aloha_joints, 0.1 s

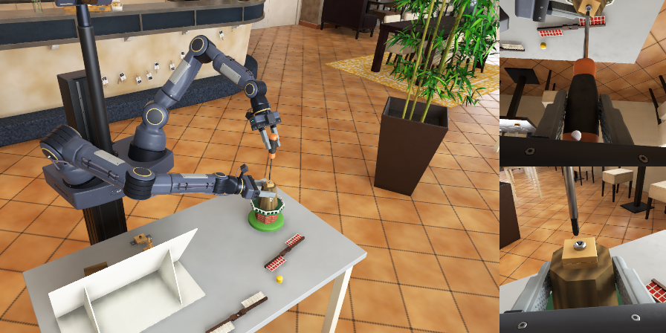R joints -12 105 56 55 -6 -16 100, 584 361 161, 53 81 -26, 84 -55 0, 62. L joints 48 22 42 89 -22 38 -22, 580 358 367, 59 -16 -79, 26 97 0, 34. Torso joints 581. Base. Camera 1297 -647 1018, -54 66 -52, 75 66 5
[0.840, 0.391, 0.727, 1.555, -0.391, 0.657, -0.380, 0.31, -0.214, 1.833, 0.978, 0.967, -0.100, -0.277, 1.743, 0.56, 0.581, 0.000, 0.000, 0.000]

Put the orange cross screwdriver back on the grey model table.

[0.822, 0.364, 0.730, 1.522, -0.403, 0.732, -0.401, 0.22, -0.212, 1.833, 0.979, 0.967, -0.101, -0.276, 1.742, 0.47, 0.581, 0.000, 0.000, 0.000]
